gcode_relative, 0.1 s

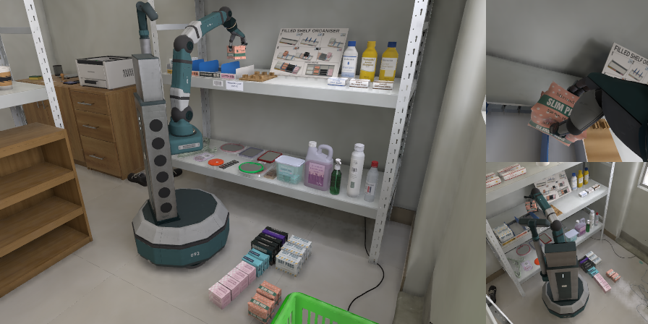R 491 270 1093, -4 28 -96, 99 15 0, 62, tips 15 6 124, 21 83 126, 4 82 125. Base. Camera -311 -1660 1253, 36 84 -40, 92 -40 -1

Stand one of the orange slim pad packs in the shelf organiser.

G91 G1 X-18.2 Y19.2 Z-0.1 A-0.1 B0.0 C3.5 S46.6
